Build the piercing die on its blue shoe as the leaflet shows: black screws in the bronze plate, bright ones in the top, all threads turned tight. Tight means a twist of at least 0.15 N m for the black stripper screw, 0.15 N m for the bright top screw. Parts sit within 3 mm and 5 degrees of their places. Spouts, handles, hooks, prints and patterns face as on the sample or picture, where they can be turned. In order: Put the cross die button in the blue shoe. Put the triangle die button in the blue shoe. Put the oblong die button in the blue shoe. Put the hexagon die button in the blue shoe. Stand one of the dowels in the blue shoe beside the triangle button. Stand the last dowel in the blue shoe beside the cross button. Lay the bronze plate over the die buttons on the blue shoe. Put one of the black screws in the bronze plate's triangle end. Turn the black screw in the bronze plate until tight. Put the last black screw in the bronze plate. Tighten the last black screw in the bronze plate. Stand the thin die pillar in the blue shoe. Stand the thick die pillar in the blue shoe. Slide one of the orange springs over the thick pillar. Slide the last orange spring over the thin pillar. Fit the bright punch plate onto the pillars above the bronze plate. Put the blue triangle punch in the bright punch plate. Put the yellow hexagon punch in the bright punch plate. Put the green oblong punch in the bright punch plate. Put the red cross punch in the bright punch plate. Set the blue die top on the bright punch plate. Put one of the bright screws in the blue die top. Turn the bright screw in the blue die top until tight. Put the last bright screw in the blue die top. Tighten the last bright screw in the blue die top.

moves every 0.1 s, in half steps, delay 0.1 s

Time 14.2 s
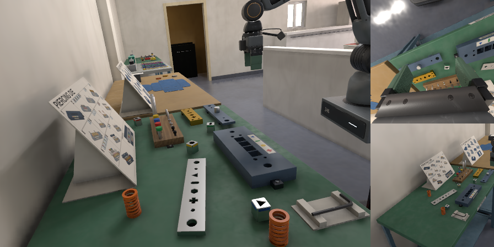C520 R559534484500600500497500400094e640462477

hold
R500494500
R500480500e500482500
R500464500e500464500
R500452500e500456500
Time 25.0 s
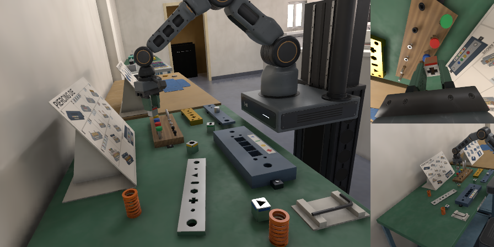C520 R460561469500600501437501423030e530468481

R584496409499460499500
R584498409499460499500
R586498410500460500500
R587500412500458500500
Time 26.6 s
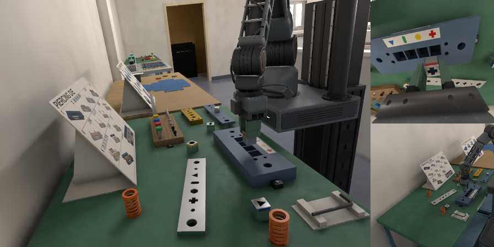C520 R537569402499600501520501402030e565456453

R509530494
R501516499500500500500
hold
hold
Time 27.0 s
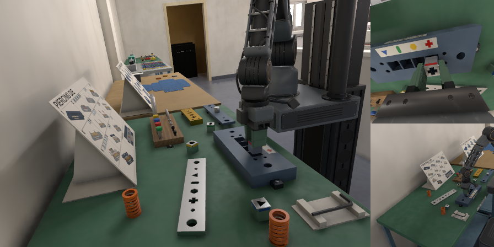C520 R539574401500600501520501402030e565459448

R497500500
R496502499
R499508499
R500512500
R501514501500498500500
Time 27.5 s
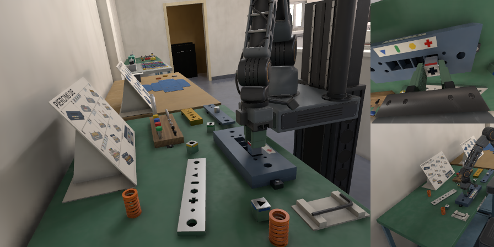C520 R539575401500600501520501402030e564460447

R501516501
R501524501
R499528501
R500526503
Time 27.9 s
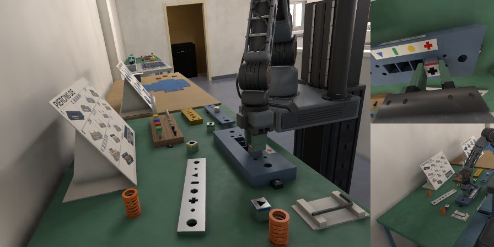C520 R539577401499600500521501402030e563461446

R500528503
R500530503
R500530503
R500528503
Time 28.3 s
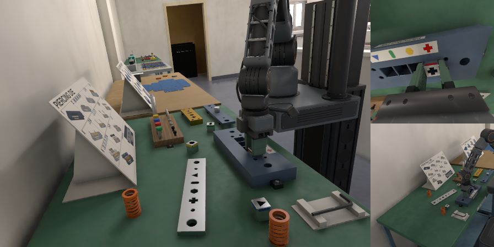C520 R539581401499600500521500402030e562462444

R500526503
hold
hold
R500512503
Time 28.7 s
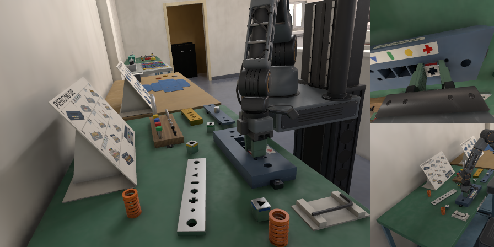C520 R539581401499600500521500402030e562463444

R499502501501500499510
R500498500501500499506
hold
hold
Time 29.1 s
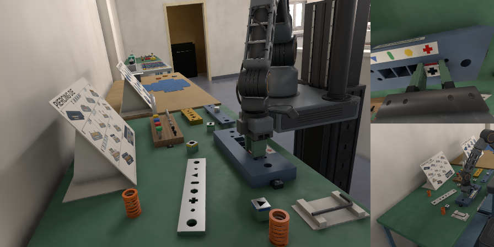C520 R539581401500600500521500402032e562463444

hold
R499500501
R499498501
R500484500
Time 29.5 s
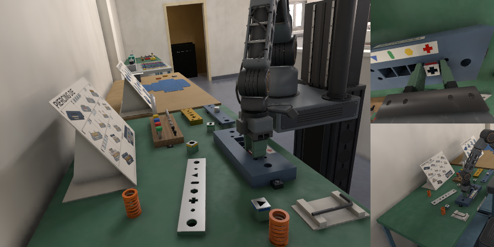C520 R539581401500600501521501402036e562463444

R500468494500500500508
R496458476
R489456449500502500500
R481466415
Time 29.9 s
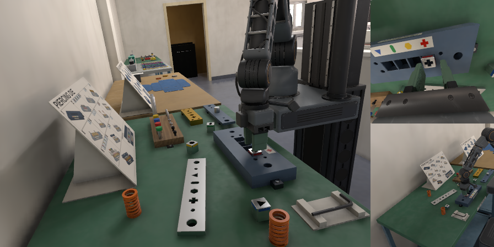C520 R538574397500600501521501402036e564460446

R476480392500502500500
R474492380500504500500
R474498377
R474506380499504501500
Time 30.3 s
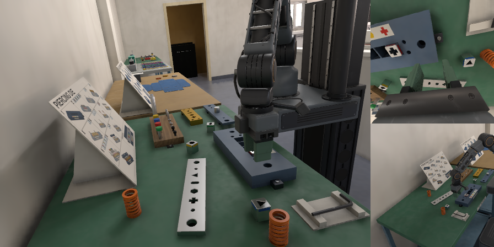C520 R533570374500600501518501402044e562468437

R476514387
R480528411
R485540439
R493540467
